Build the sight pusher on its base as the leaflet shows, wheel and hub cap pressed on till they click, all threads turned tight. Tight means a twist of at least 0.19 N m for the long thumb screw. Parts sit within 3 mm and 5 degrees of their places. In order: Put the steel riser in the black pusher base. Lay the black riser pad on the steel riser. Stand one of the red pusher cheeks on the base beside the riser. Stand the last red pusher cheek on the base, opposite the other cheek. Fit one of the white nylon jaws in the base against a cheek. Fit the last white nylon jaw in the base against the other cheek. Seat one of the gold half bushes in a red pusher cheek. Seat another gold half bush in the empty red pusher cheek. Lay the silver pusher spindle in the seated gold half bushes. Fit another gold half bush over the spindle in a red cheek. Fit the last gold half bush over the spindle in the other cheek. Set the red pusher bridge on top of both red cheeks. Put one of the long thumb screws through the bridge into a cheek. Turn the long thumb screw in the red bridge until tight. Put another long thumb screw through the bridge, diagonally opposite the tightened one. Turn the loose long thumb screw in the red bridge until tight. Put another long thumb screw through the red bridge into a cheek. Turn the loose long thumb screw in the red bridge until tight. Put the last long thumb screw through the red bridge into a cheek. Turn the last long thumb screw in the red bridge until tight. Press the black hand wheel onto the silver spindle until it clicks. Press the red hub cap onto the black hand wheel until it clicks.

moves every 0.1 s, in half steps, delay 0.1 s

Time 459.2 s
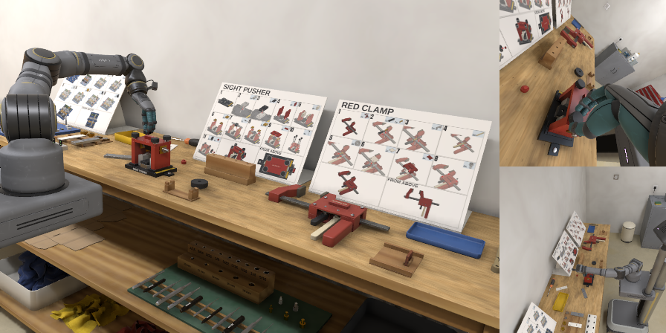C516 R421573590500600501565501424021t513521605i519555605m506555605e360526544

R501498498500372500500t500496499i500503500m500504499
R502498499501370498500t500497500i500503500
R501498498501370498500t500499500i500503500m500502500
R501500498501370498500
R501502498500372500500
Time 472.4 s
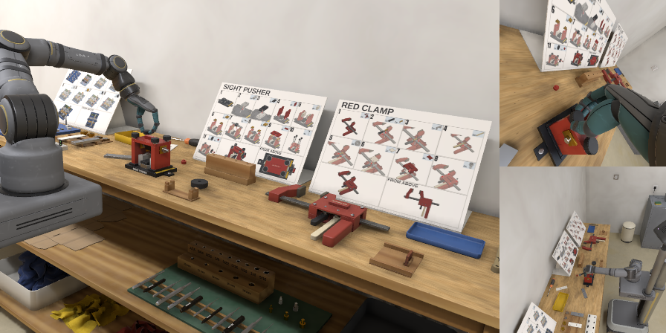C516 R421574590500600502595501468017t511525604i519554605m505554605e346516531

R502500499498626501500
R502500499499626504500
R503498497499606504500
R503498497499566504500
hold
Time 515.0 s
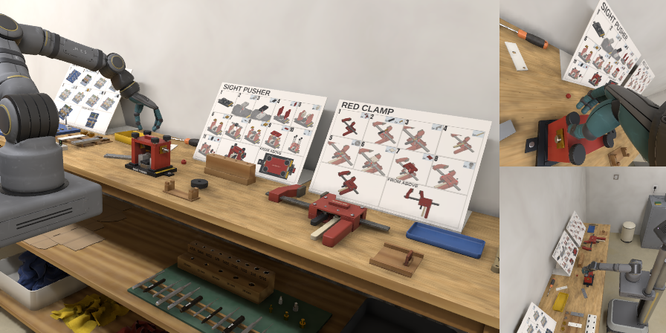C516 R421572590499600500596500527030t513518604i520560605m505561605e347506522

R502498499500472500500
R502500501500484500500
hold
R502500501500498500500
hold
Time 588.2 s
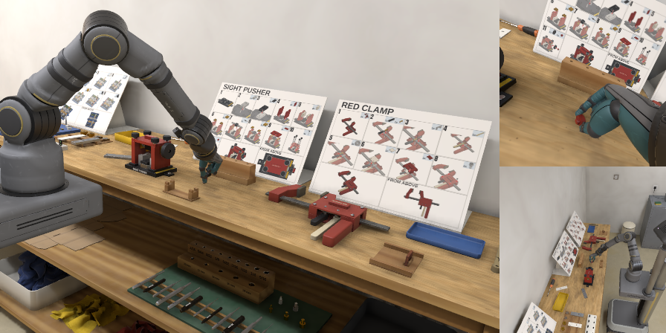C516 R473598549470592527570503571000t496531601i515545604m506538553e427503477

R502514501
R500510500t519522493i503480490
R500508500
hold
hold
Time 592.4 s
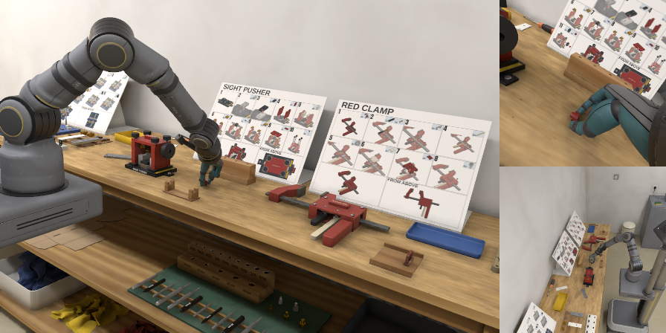C516 R474600548472594519557500582008t513524604i513553606m505536562e429506477

Rt500506498i501493497m500500498
R500500500t501511497i502489496m500500497
Rt501512496
R500494500t501513496i501489496m500500497
R500486500
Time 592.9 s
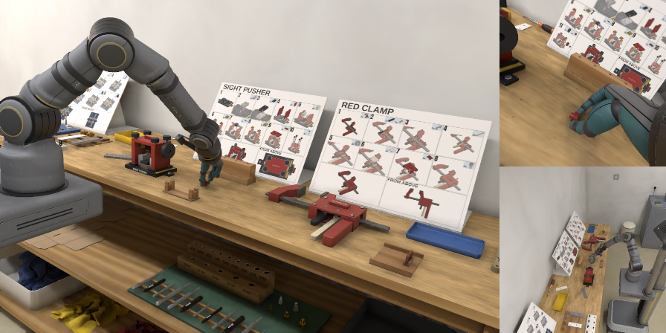C516 R474600548472594519557500582006t513525604i514550605m505536560e429506477

R492472506m500500497
R479456515
R457444527
R436442540500498500500m500500497
R419446549
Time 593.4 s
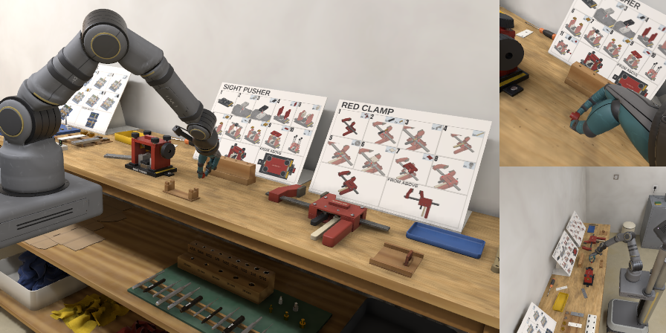C516 R471593550472594519557500582005t513525604i513551605m505536557e425501479

R410454557
R413464554499498502500m500501498
R426474547
R444484536
R464494523
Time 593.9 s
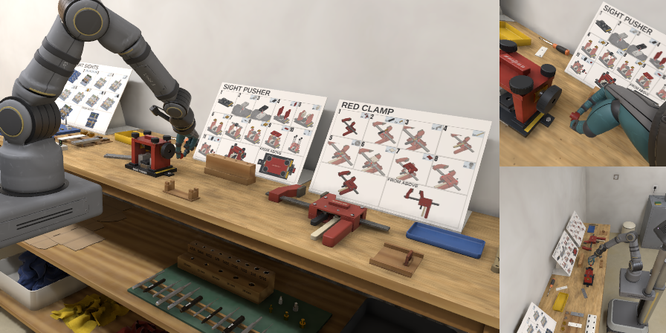C516 R451583562472594518556501583006t513526604i513551605m505537553e411491484

R481500513
R494502505
hold
hold
hold
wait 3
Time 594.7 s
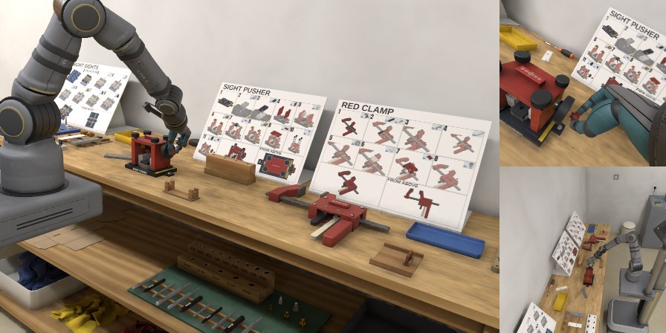C516 R448583564471594518556501583006t513526604i513551605m505538553e411490485

R499500502
R498500506500502500500
R496500507
R493500508
R494500507
R494500507
R494500505
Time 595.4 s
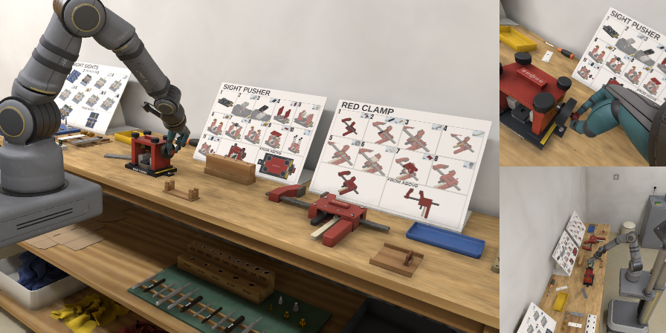C516 R446583566471594519557501582006t513526604i513551605m505538553e410490485

hold
R498500501
hold
hold
R497498503t502518494i503483494
R494498505t503523491i504479491
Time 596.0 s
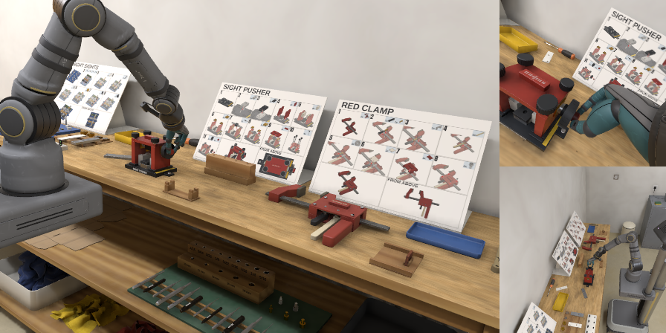C516 R446583566472594519557501582006t513526604i513551605m505538553e410490485

R491500508i504478490
R489500509t504524491i504478490
R485500510500500500500t505523491
R482500511
R480502513
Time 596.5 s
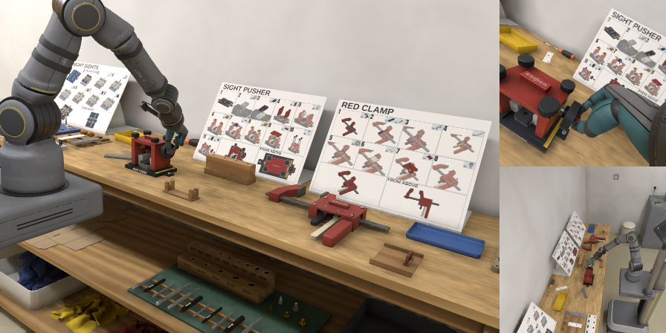C516 R445583567472594519557501582005t510527604i514550605m505538553e410490486

R480502513
Rt505523491i504477489
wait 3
R485502510
R489502507
R497502503
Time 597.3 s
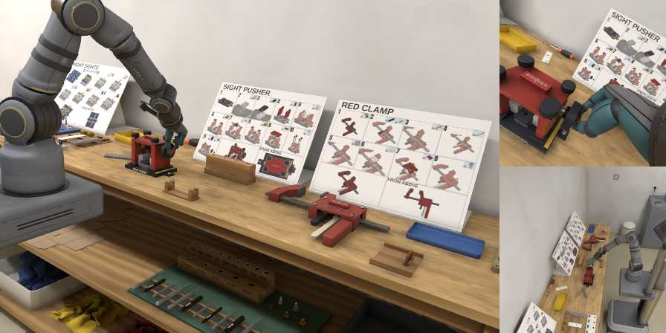C516 R445583567473594519558500581005t509527604i513550605m505538553e409489486

R502502499
R506502495
R507502496
R507500496
R505500497
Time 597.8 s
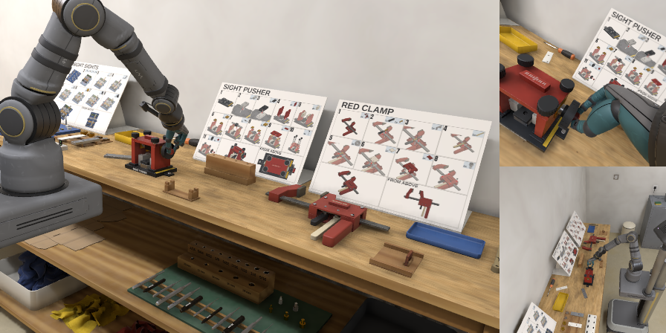C516 R445583566472594519557501582005t512526604i514550605m505538553e410490486

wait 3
Rt500512497i501488496
Rt499500500i500499500
Rt500499500i500501500
Rt500499500i500501500
Rt500498500i500502500
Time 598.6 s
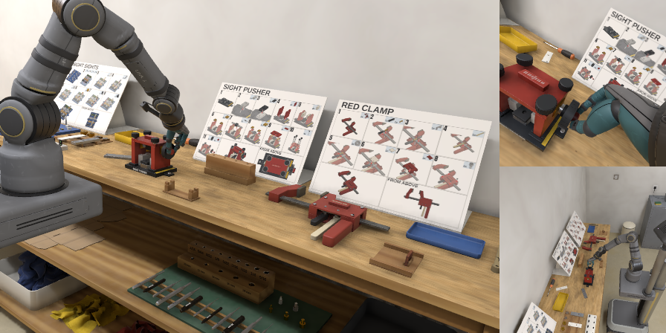C516 R446583566472594519557501582007t513524605i514552606m505538553e410490485

Rt500498500i500502500
Rt500494499i500507499m500499504
Rt500496500i499506500m500499506
Rm500499506
Ri499502500m500500505
Rm500500504
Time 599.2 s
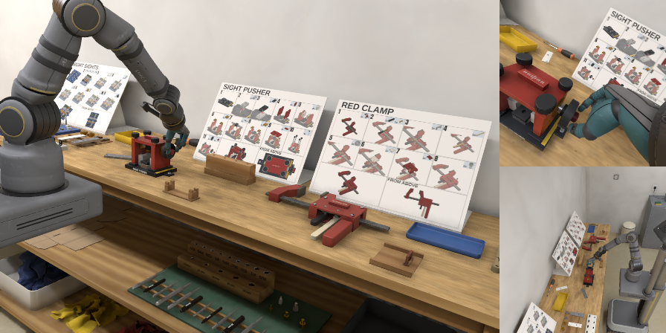C516 R446583566472594519557501582016t513519604i513559606m505536559e410490485

Rm500500502
Rm500500502
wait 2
R505496497t500494500i499506500
R508488494t500489500i499511500
R515474484t500484500i500516500
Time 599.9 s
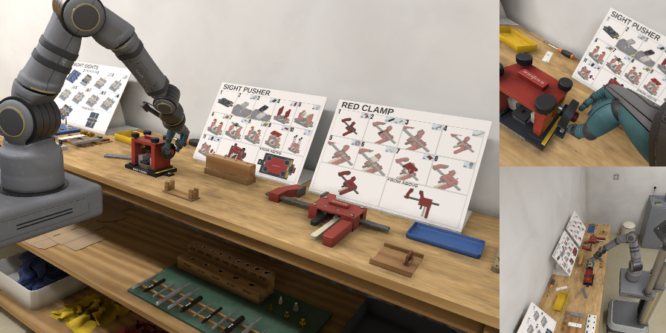C516 R446582566472594519557501582020t512516605i513563605m505536563e410490485

R521458473t500482500i500517500
R523440457t500481499i500517499
R522428446t500486498i500513498
R519422441
R519426443
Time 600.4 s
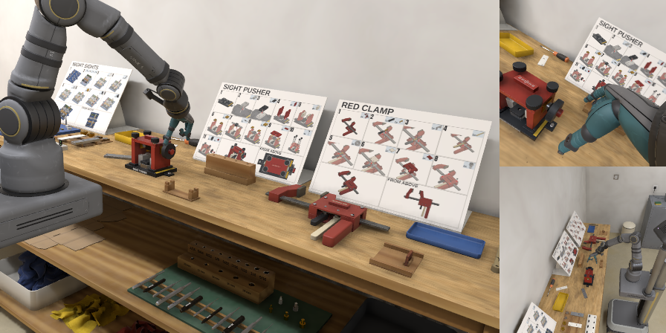C516 R450571557472594519557500582058t512492604i512588604m505536563e401486485

R515440455
R512458468
R505478483
hold
hold
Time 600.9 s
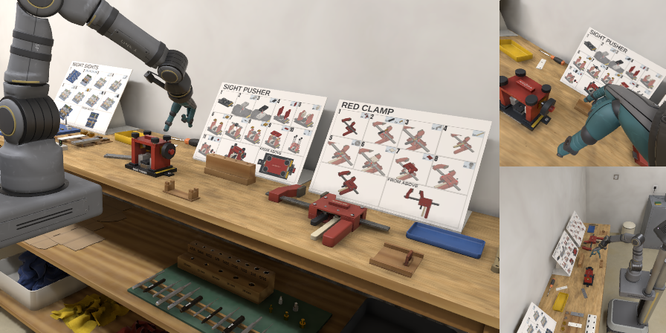C516 R453560549472594519557500582059t512490603i513587604m505536563e389483488

R502500501
hold
hold
hold
hold
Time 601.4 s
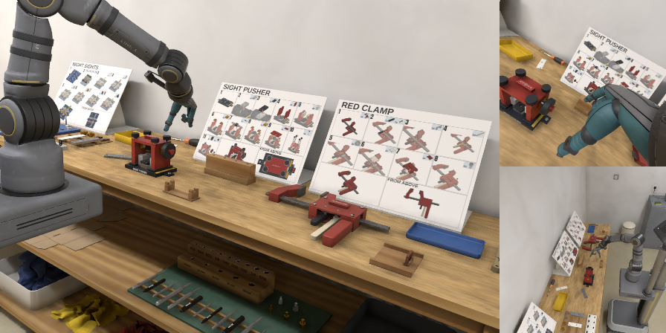C516 R453560549472594519557501582059t512490603i513587604m505536563e389483488

hold
hold
hold
hold
hold
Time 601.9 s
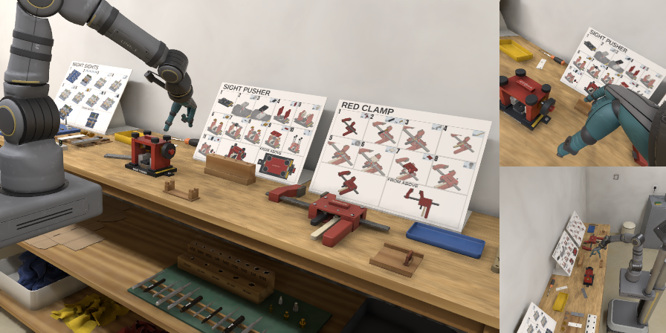C516 R453560549472594519557501582059t512490603i513588604m505536563e389483488

done
